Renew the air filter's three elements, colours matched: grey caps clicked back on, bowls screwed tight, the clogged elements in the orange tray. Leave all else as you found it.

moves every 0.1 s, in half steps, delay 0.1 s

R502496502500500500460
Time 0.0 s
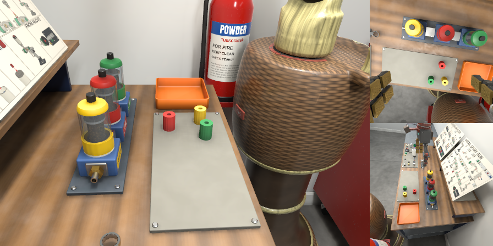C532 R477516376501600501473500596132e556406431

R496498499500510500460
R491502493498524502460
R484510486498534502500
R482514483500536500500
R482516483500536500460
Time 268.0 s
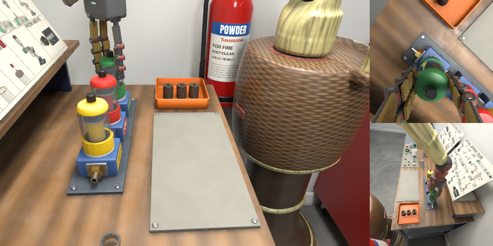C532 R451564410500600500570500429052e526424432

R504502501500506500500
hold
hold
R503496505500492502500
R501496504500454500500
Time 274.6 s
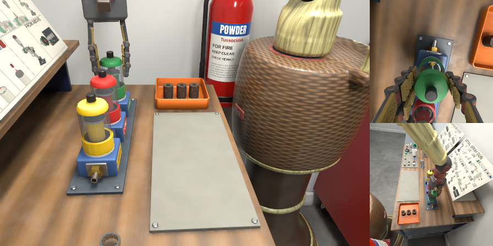C532 R451565411501600501598499519052e526424432

R504496501498614502500
R502496500498614502500
R502496500498606502510
R502496500498568502508
R502496500500526502500
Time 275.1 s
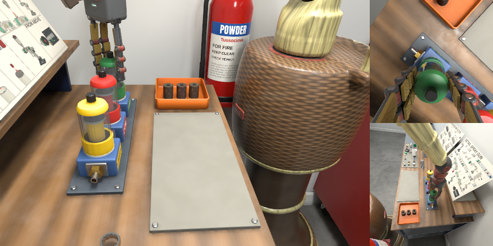C532 R451565411500600500570500429052e525424432

R502496500500504500500
hold
hold
R502498502500492502500
R502498502500454502500
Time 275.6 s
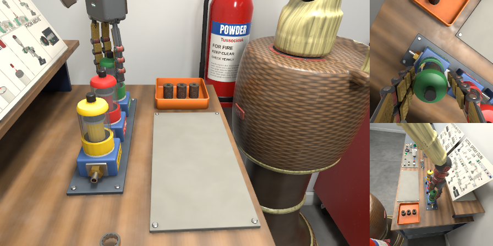C532 R451565410500600500567500426060e525424432

R502496502500412500500
R502496502500390500500
R501496504500386500500
R501498504500386500500
R499496504500386500500
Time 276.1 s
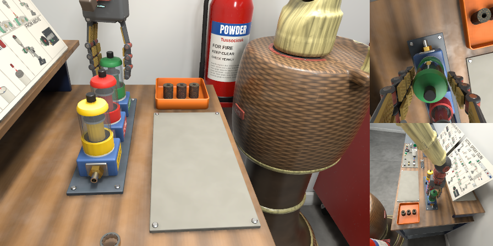C532 R452565410500600500600500499060e526424432

R502496502500386500500
R502496502500386500500
R502498502500386502500
R501498504500386502500
R501496504502386500500
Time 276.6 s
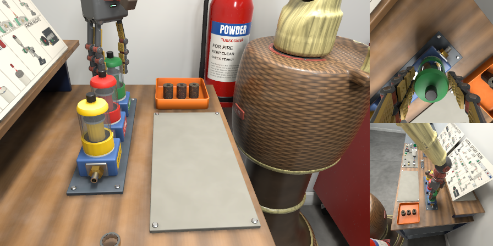C532 R451565410500600500552500586060e526424432

R500496502502386500500
R500496500500388500500
R502498502500388500500
R502496502500386500500
R502498502500386500500
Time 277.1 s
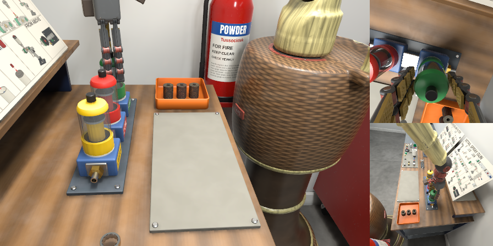C532 R451565411500600500453500588060e525424432

R500496502500386502500
R502498502500386502500
R502496502500386502500
R502498502502386500500
R502496502502386500500
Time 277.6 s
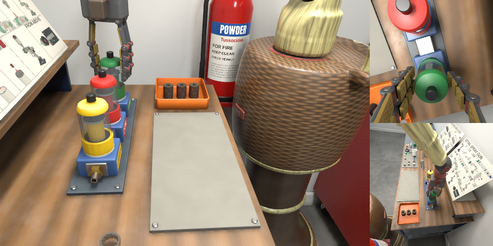C532 R451565410500600500400500505060e526424432

R502496500500386500500
R502496500500386500500
R502498502500386502500
R502498502500386502500
R504496503500394500500
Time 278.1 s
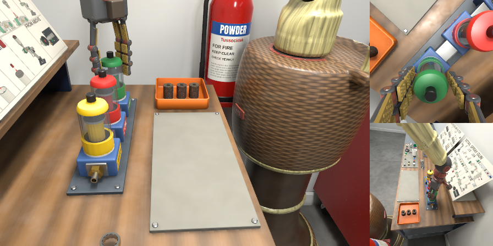C532 R451565410500600500445500416060e525424432

R502496502500432500500
hold
hold
R502496502500500500481
hold
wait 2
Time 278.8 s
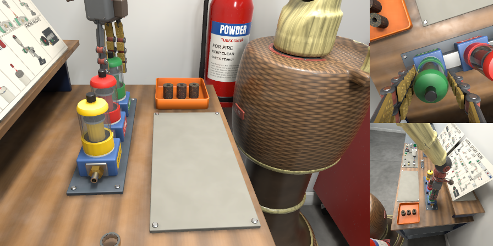C532 R451565410500600500483500401060e526424432

hold
hold
hold
hold
hold
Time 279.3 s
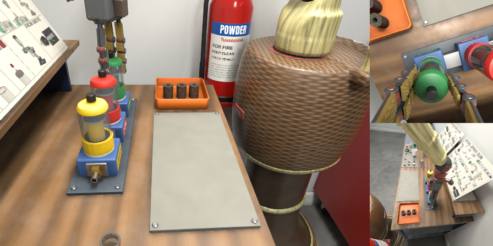C532 R451565410500600500483500402053e525424432

hold
R502498500500546500500
R502498500498592500500
R502498500498614500500
R500498502498616500500
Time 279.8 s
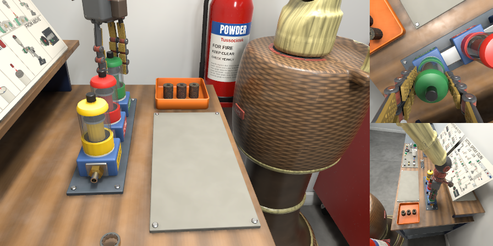C532 R451565410500600500444500417052e526424432

R502498502498614500500
R502498502498614500500
R502498502498614500500
R502498502498614500500
R502498502498614500500
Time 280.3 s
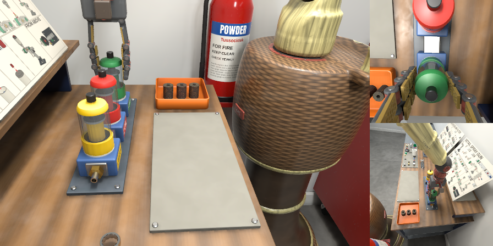C532 R451565410500600500400500496052e525424432

R501498504498614502500
R501498504498614502500
R503498505498614500500
R504498503500614500500
R504498503498614500500
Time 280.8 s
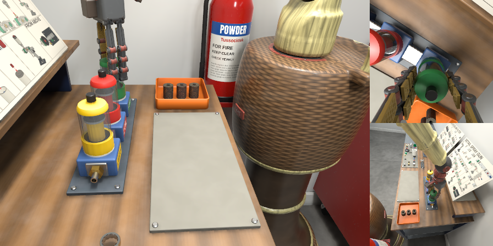C532 R451565410500600500445500584052e525424432

R504498503498614500500
R504498503498614500500
R504498503498614500500
R504498503498614500500
R506498503498614500500
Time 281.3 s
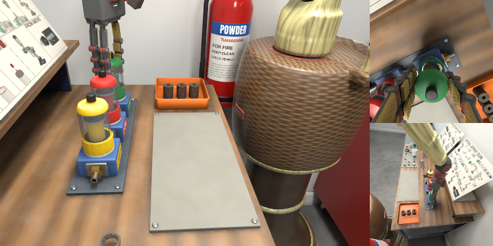C532 R451565411500600501544499590052e525424432

R506498503498614500500
R504498501498614500500
R504498501498614502500
R504498501498614502500
R504498501498614502500
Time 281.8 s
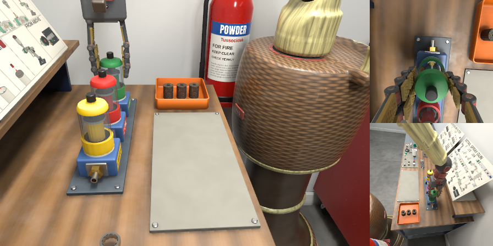C532 R451565411501600501600499508052e525424432

R504498501498614502500
R504498501498606502510
R504498501500568500508
R504496501500526500500
hold
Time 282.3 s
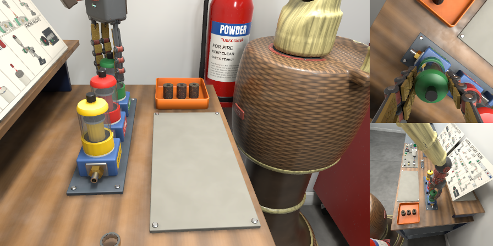C532 R451565411500600500568500427052e525424432

hold
hold
R500498502500492500500
R500498502500454500500
R502498502500412500500
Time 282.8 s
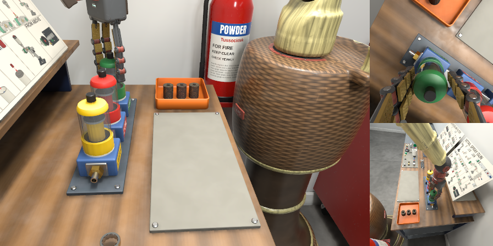C532 R452565410500600500568500427061e525424432

R502496502500390502500
R502496502500386502500
R501496504500386500500
R501496504500386500500
R499496504500386500500
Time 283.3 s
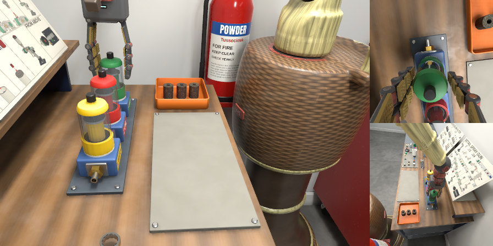C532 R452565410500600500600500510061e526424432

R502498502500386500500
R502498502502386500500
R502498502502386500500
R500496502500388500500
R500496502500388500500
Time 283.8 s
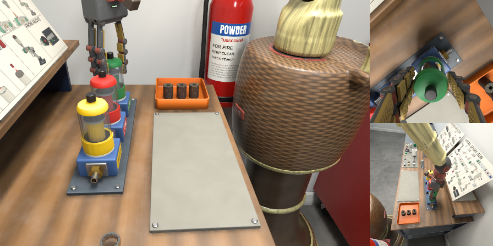C532 R451566411500600500542500591061e525424432

R501496504500386500500
R502498502500386500500
R502498502500386500500
R502496502500386502500
R502496502500386502500
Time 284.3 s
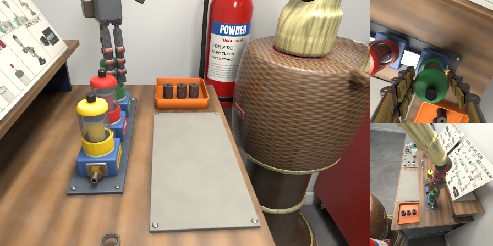C532 R451566411500600500444500583061e525424432

R502496502500386500500
R500498502502386500500
R500498500500386500500
R502498500500386500500
R502496502500386502500
